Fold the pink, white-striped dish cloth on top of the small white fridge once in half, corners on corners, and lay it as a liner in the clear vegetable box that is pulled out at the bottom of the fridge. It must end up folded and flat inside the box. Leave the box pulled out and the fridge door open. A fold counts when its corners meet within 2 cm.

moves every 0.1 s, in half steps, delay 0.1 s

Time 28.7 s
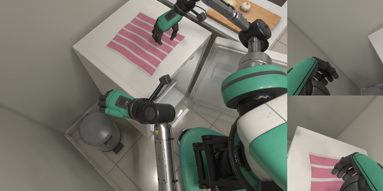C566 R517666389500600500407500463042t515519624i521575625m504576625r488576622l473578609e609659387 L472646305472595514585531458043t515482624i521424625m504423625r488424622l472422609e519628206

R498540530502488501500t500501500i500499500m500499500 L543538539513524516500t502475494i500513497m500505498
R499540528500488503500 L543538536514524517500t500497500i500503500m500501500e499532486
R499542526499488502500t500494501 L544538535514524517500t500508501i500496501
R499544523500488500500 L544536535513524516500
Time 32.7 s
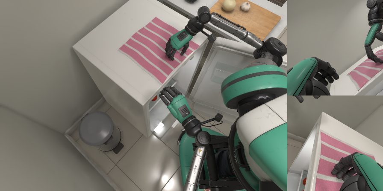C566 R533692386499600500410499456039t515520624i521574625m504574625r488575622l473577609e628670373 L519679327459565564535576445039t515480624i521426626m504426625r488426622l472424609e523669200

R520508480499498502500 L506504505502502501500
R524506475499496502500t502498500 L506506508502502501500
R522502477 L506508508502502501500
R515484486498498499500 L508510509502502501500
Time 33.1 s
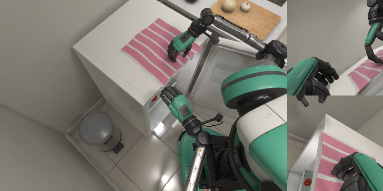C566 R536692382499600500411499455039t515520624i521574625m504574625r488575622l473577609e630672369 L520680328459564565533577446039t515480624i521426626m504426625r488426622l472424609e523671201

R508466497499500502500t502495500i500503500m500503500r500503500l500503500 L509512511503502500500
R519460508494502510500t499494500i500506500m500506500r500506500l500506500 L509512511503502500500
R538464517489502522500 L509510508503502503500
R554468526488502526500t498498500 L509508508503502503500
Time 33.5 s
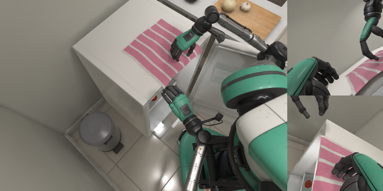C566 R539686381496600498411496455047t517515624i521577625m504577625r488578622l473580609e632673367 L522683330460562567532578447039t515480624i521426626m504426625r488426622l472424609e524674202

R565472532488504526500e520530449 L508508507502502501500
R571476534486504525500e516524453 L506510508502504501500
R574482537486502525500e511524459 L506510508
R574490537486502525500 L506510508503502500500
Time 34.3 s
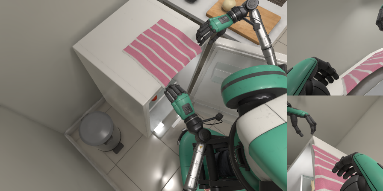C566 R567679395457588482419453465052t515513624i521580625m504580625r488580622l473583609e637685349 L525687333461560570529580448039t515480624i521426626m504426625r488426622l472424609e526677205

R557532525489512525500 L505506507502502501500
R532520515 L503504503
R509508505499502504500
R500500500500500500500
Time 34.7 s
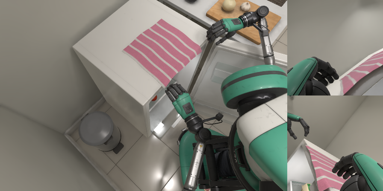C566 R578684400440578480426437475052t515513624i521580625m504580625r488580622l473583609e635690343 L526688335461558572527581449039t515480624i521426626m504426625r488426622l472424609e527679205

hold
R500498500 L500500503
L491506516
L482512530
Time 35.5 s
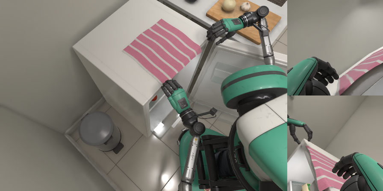C566 R578684400440578480426437475052t515513624i521580625m504580625r488580622l473583609e635690343 L521691342461558571527581449039t515480624i521426626m504426625r488426622l472424609e527680212

L489528519
L495530506
L500520500
hold
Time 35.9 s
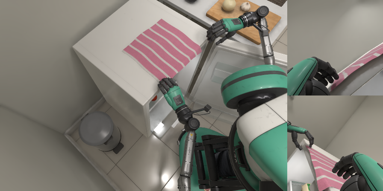C566 R578684400440578480426437475052t515513624i521580625m504580625r488580622l473583609e635690343 L518698347461558572528581449039t515480624i521426626m504426625r488426622l472424609e530683216

L504502495
L508500494
L509500492
L507500492
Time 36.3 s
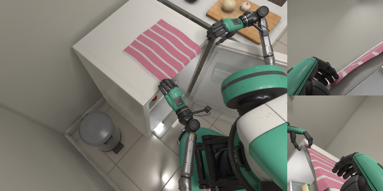C566 R578684400440578480426437475052t515513624i521580625m504580625r488580622l473583609e635690343 L519698346461558572527581449040t515480624i521425626m504425625r488426622l472424609e530684215

L504500495
Lm500502500
hold
hold
R497502500 Lm500501500r500499500l500499500
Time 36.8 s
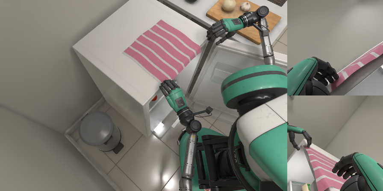C566 R578684400440578480426437475052t515513624i521580625m504580625r488580622l473583609e635690343 L520698345461558572528581449040t515481624i521426626m504426625r488426622l472424609e531685214

R481518497t500495500i500506500m500506500r500506500l500506500 L501498498
R464534496t500489500i500512500m500511500r500512500l500510499 L501496498
R454544492t500486500i500515500m500514500r500514500l500512497 L500494500
R450546491i500510500m500510500 L500492500m500499500
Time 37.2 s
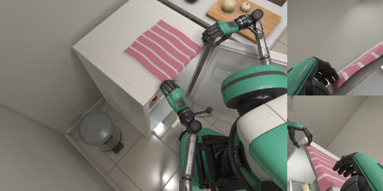C566 R573689400440578480426437475068t515506624i521589626m504588625r488589622l472591608e633692342 L520698345461558571528581449039t515481624i521426626m504426625r488425622l472423609e530684214

R451538490 L500492500
R454528489t500498500 L499494502e495492503
R457518489 L493496508e493490508
R462508489 L488498511e497494510
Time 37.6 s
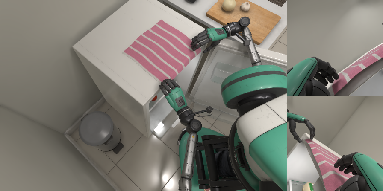C566 R562697398440578480426437475083t515498624i521596626m504596625r487596622l472597606e629697340 L520697345461558572527581449040t515481624i521426626m504425625r488425622l472423609e530683214

R468504488e497502497 L483498514e504502511
R474502491t500503500i500498500m500497500r500498500l500498501 L484498515t500498501i500504500m500503500r500503500l500503500e508508509
R488500495t500506500i500496500m500495500r500496500l500496502 L491496508t500496501i500506500m500505500r500505500l500505500e509512505
R498496499i500496500m500495500r500496500 L500496500t500495500i500506500m500505500r500505500l500505500e508514497
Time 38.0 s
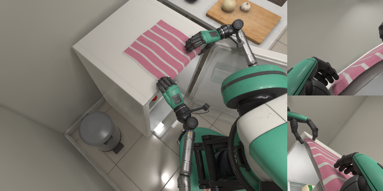C566 R556698396440578480426437475080t515500624i521595626m504594625r488595622l472595607e628698340 L517696348461558572527581449037t515480625i521428626m504427625r488426622l472424609e530683217

R503494500t500505500i500496500m500495500r500496500l500496502 L501494496t500494500i500506500m500505500r500505500l500505500e508514494
R506496500t500505500i500496500m500495500r500496500l500497501 L501494496t500494500i500506500m500505500r500505500l500505500e508512494
R506496500t500505500i500496500m500495500r500496500l500495501 L504496495t500495500i500506500m500505500r500505500l500505500
R504496501t500505500i500496500m500495500r500495500l500496500 L504494495t500495500i500506500m500505500r500505500l500505500
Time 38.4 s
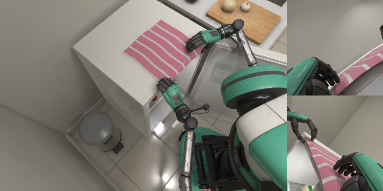C566 R556697395440578480426437475067t515506624i521589626m504587625r488589622l473589609e628698340 L517696348461558571528581449023t515473625i521436626m504434626r488433622l472431609e532686216

R504496501t500505500i500496500m500495500r500495500l500498500 L503494497t500495500i500506500m500505500r500505500l500505500
R506496500t500505500i500496500m500495500r500495500l499501499 L500494497t500495500i500506500m500506500r500505500l500505500
R506496500t500504500i500496500m500495500r500495500l499503498 L501494496t499494500i500507500m500506500r500505500l500505500
R506496500t500504500i500495500m500495500r500495500l499504498 Lt499494500i500507500m500506500r500505500l500505500
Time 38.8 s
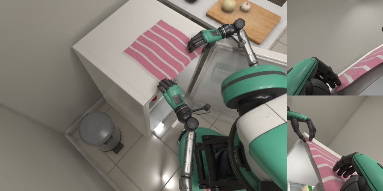C566 R557697396440578480426437475055t515512624i521584626m504581625r488583622l474582611e628698340 L517694347461558571528581449010t516467625i521443626m504440626r488439622l472438609e532686215

R504496501t500504500i500495500m500495500r500495500l499504498 L503496497t500494500i500507499m500506500r500505500l500505500
R504496501t500504500i500495500m500495500r500495500l499508498 L503494497t500494499i500507498m500506499r500505500l501505500
R504496498t500504500i500495500m500495500r500495500 L502494494t500493499m500506499r500506500l501505500
R504496498t500504500i500495500m500495500r500495500 L501496496t500493500m500505500r500506500l500505500
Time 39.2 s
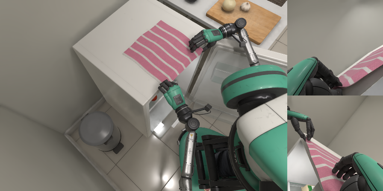C566 R558696396440578480426437475044t515517624i521578626m504575625r488577622l473586610e629697340 L518693346461558571528581449000t515462625i521449626m504448625r488446622l472444609e531686215

R506496500t500504500i500495500m500495500r500495500 L501496498t500495499i500502499m500504500r500506500l500505500
R506496500t500504500i500494500m500495500r500495500 Lt502481493i498511496m500504498l500505500
R506496500t500504500i500494500m500495500r500495500 L501498498t505464481i497521490m501509494
R506496500t500504500i500494500m500495500r500494500 Lt507453470i497528485m501513492
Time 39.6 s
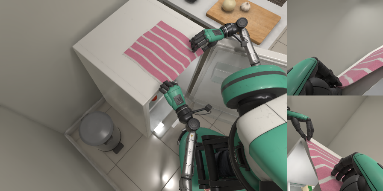C566 R559695395440578480426437475033t515522624i521571626m504568625r488570622l473590609e629697339 L518693346461558571528581449000t514460625i521449626m504450626r488452622l472450609e531685214

R506496500t500504500i500494500m500495500r500494500
R506496500t500504500i500494500m500495500r500494500 Lt507455471
R506496500t500504500i500494500m500494500r500494500
R506496500t500504500i500494500m500494500r500494500
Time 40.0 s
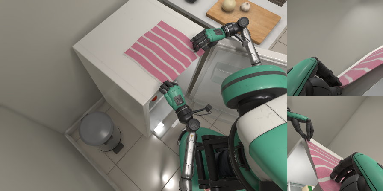C566 R560694395440578480426437475022t515526624i521563626m504563626r488563622l472590609e630697339 L518693346461558571528581449000t515458625i521449626m506450626r488453622l472451609e531685214

R506496500t500504500i500494500m500494499r500494500
R507496498t500504500i500494500m500493499r500494500
R507496498t500504500i500494500m500493499r500494500
R506496500t499504500i500493499m500493499r500494500
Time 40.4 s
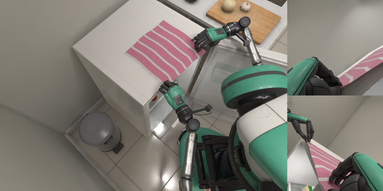C566 R562694395440578480426437475011t516531624i521556626m504558626r488555622l472590609e630697339 L518693346461558571528581449000t515458625i521449626m506450626r488453622l472451609e531685214

R506496500t499504500i500493499m500492499r500494499
R506496500t500504500i500494499m500493499r500494499
R506498500t500505500i500496499m500492499
R506498500t500505500m500498499
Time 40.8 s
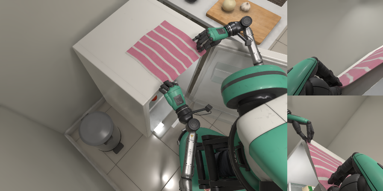C566 R563693395440578480426437475000t515535625i521549625m504550626r488548621l472590609e631696339 L518693346461558571528581449000t515458625i521449626m506450626r488453622l472451609e531685214

Rt500506499
R501498498t500507499 L500498500
R500490497t500508500 L502490501
R500478497t500505499i500498499m500499499 L503480500
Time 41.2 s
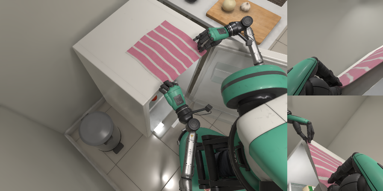C566 R564692395440578480426437475000t515538625i521550626m504550626r488547621l472590609e631696338 L518693346461558571528581449000t515458625i521449626m506450626r488453622l472451609e531685214

R501464496t502520491i499488495m501493497 L505466497
R504452493t505536481i497478490m501489495l500499500 L507454495e482472500
R508442491t507545471i496473485m501486492l500498501 L511442493e479466500
R509442489m502487493l500498501 L514442493e482468500
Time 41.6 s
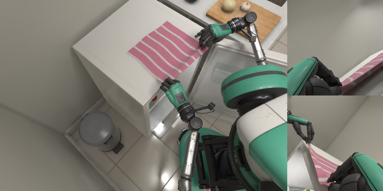C566 R564684393440578480426437475000t515541625i522550625m503548625r488547621l472589609e632695340 L519684345461558571527581449000t514458625i521449626m506450625r488453622l472451609e529682214

R507464492t507543472l500498501 L510462495e489480501
R503488497t507542473i496473485l500499500 Le494492500
R500498500
hold
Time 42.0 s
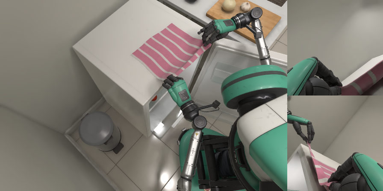C566 R565678392440578480426437475000t515542624i522550626m503547625r488546621l472587610e634692341 L521678344461558571528581449000t514457624i521449626m506450625r488453622l472451609e526677214

Rl500499500
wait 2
R485474490504494493500l500499500 L490474487491498495500
R470448480507488482500 L482448472484496491500
R460434473510486479500t507542473 L480432462481496489500e465410476
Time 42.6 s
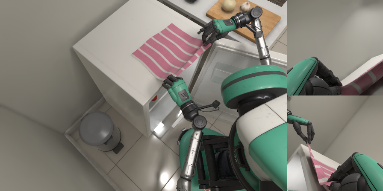C566 R564676391442579480425439473000t515542624i522550626m503547625r488546621l472586610e634691343 L520676343462561570529580447000t514457624i521449626m506450625r488453622l472451609e525675214

R457430471510486479500l500499500 L480430456479498487500e468402473
R458424469510486479500 L480424456479498487500e477400472
R459424471508484481500 L481424460479496487500e484404476
R467424474508484481500 L486422464478496489500t508457472e492406482
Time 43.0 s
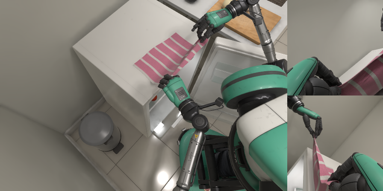C566 R556661385458589481420454461000t515543624i522550626m503547625r488546621l472584610e635680357 L516662334466573559537568437000t514457624i521449626m506450626r488453622l472451609e518655208

R475426476508486481500l500499500e482430567 L490426468479496490500e499412489
R488422480506490487500e484436552 L500422476484496489500
R502420483504494493500e479450543 L507420482487496491500
R512420486504496495500e462470544 L515420489488496492500
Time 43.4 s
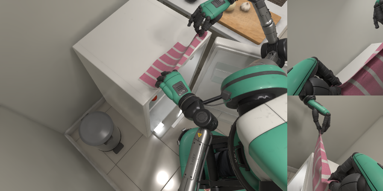C566 R551645380473595483419468450000t515543624i522550626m503547625r488546621l472583610e632665371 L514645327471583547544555429000t514457624i521449626m506450626r488453622l472451609e518636205

R516424490504496495500e458472543 L516424493488496492500
R516440493502496494500e469470534 L514440496488496492500
R515464495502496494500 L513462498490496494500
R510502495 L510502498
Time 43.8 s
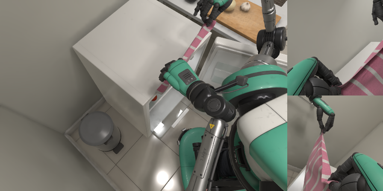C566 R554629378477596485420472447000t515543624i522551626m503547625r488546621l472583610e624658380 L518630325475589539549546426000t514457624i521449626m506450626r488453622l472451609e520624209

R504540498501498498500 L504538498498498499500
R496564505 L496564502
R487568510 L485570508
R473554519500502500500 L472556518502502501500
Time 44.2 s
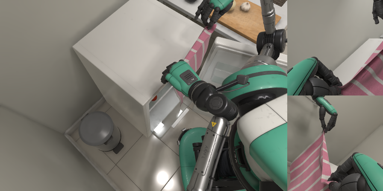C566 R555636378479597486420474446000t515543624i522551626m503547625r488546621l472583610e626662377 L519636324476590536551544426000t514457624i521448626m506450626r488453622l472451609e519626209

R458534530501506498500e497498503 L458534527505504504500
R445516540501506498500e487478518 L445516537505504504500
R438506545501506498500 L435508545506502502500
R431502549501506498500 L430502548507502504500e501504530
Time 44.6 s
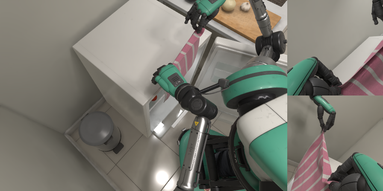C566 R546644383479597486418475448000t515543624i522551626m503547625r488546621l472583610e625663378 L510644330475589538548546426000t514457624i521448626m506450626r488453622l472451609e518632211

R427504551503506500500e449482535 L429504550506504505500e505478528
R429506550502506501500e443494533 L427506548506504505500e508466531
R431512549502508501500 L430510545507502504500e511464530
R433524548503506500500 L433520545510502506500e508486533
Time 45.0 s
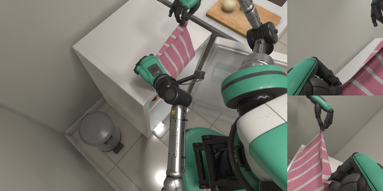C566 R531645394479597487416475451000t515543624i522551626m503547625r488546621l472583610e615659385 L495646341474587543545550426000t514457624i521449626m506450626r488453622l472451609e519629218

R433534548504506498500e456490520 L433526545513500509500e503520542
R429544550503506497500e450496518 L430538545515500510500e501546545
R427550551503504497500 L428544547516500509500e504556551
R434554546504504498500 L433546545516500509500e508560552
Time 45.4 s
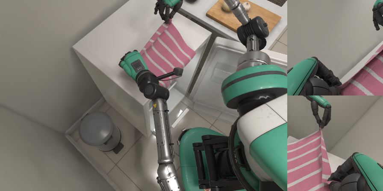C566 R516652404480597489414477455000t515543624i522551626m503547625r488546621l472583610e605657389 L480652351470581550542558430000t514457624i521449626m506450626r488453622l472451609e520631227

R444554541504504498500 L442546540515500510500e512564550
R458552530503506497500 L458546530516500511500e513572540
R474548518503506497500 L476544516513500509500
R503544497503502497500 L500540497498502499500
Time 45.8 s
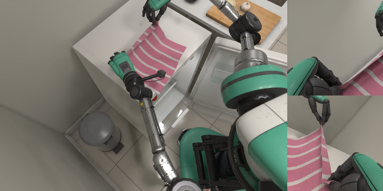C566 R503664413482598490412480457000t515543624i522551626m503547625r488546621l472583610e598654392 L467662360465573558538568437000t514457624i521449626m506450625r488453622l472451609e522644237

R528542479504500495500 L526536482482504490500e493472486
R547536467504500495500 L543534468473504485500e488460471
R558532460504500495500 L552534460470506482500e487472466
R558528460502500494500e550540472 L554532462470506485500e489490470
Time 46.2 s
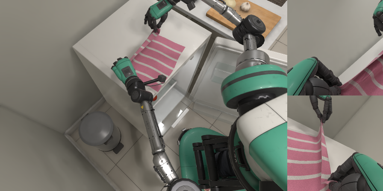C566 R508673410485599493411483457000t515543624i522551626m503547625r488546621l472583610e604657389 L471671357470580552539560430000t514457624i521449626m506450626r488453622l472451609e521643235

R551522462501500496500e542540473 L550526466472506487500e494492474
R548518465501500496500e539530473 L547526467472506487500
R549514468501500496500 L546522468472508487500i496528485
R544510470501500496500 L539518473472506487500
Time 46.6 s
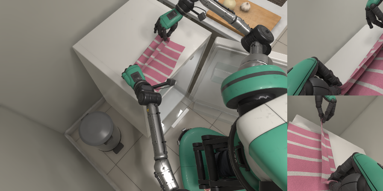C566 R519679402488599495411487457000t515543624i522551626m503547625r488546621l472583610e615665383 L483678349481592536541540418000t514456624i521448626m506450626r488453622l472451609e520641229

R536508476501500496500 L532516478475506486500
R522506487501500496500 L519508487484504491500
hold
hold
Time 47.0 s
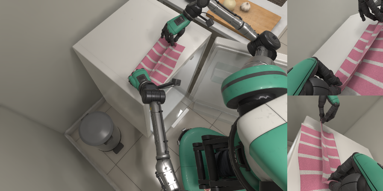C566 R527681397490599496410490457000t515543624i522551626m503547625r488546621l472583610e621667379 L490682344491597521540523411000t514456624i522448626m506450626r488453622l472451609e520638229

hold
hold
hold
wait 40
R479474521499496502500 L484472515510496506500
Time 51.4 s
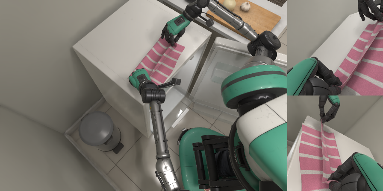C566 R527681397491599496410490457000t515543624i522551626m503547625r488546621l472583610e621667379 L490682344491598520540522411000t514456624i522448626m506450626r488453622l472451609e520638229

R458452543496492505500 L468446531522490511500
R446446554498490506500 L461436540528488513500
R442450558499492504500 L458442540528488513500
R436460559499496504500 L454452542527490515500e509500529
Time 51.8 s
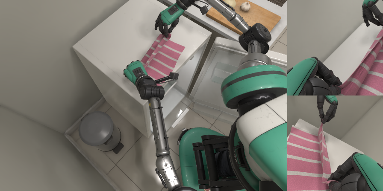C566 R518672406488599493413486452000t515543624i522551626m503547625r488546621l472583610e611663385 L484671351482592534544538419000t514456624i522448626m506450626r488453622l472451609e520637231

R435472558499498504500 L451466542524492515500
R445486553499500504500 L455480538524492515500
R461498540 L467494530522494514500
R493514515 L492510509509498505500
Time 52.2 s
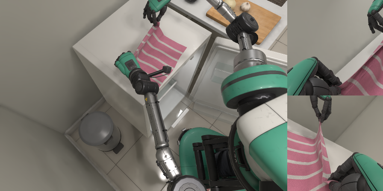C566 R505667417485598491414483451000t515543624i522551626m503547625r488546621l472583610e595655392 L474665360471583547544556429000t514456624i522449626m506450626r488453622l472451609e523639238

R523526491503500500500e532510493 L516524490493500496500
R547536472504500498500 L538536477487500491500
R564540462503500497500 L551540468482502490500
R572540456501500496500 L559544461479502487500e488490468
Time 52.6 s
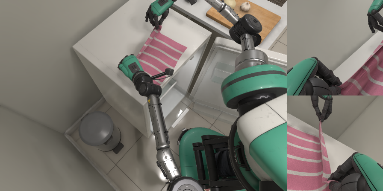C566 R510673414486599493414484451000t515543624i522551626m503547625r488546621l472583610e599656391 L479671358473586544545551427000t514456624i522449626m506450626r488453622l472451609e522641237

R576536454501500496500 L562540461478500486500
R573530457501500496500 L561536463478500486500e493504478
R565522461501500496500 L554528467478500486500e496510486
R539512476 L532518478484500491500
